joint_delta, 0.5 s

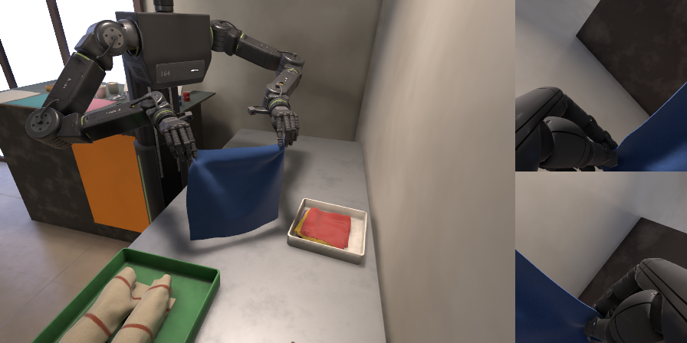R joints 8 47 -33 133 -24 -69 71, 506 -226 1083, 64 -7 -76, 74 -20 64, 0, tips 14 36 104, 19 44 106, 4 39 105, -11 38 102, -23 40 92. L joints 69 34 -89 98 -6 -28 82, 613 -15 1090, 51 -39 -77, -61 46 -64, 0, tips 12 -36 105, 18 -43 106, 2 -39 106, -11 -38 102, -23 -39 92. Torso joints 851. Base. Camera 1059 -568 1383, -61 63 -48, 71 70 3

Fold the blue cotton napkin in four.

R437477473474401533549500t502523489i497484493m500494496r500500500l500500500 L406514540502410515513500t503472487i498517492m502507496r500500500l500499500 B500500500
